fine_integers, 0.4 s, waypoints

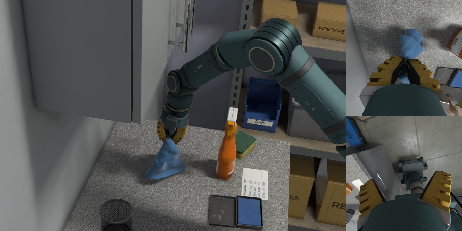R 459 75 248, 0 0 -100, 0 -100 0, 87. L 223 713 131, -1 14 -99, 5 -99 -14, 2. Camera -905 384 1058, 78 22 -59, 31 -95 5
45866,7492,24827,31415,-1,4,8699,22305,71279,13071,-29995,-788,90,222

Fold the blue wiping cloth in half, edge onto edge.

45871,7490,24829,31415,-3,5,8699,22307,71302,13065,-30002,-787,95,206
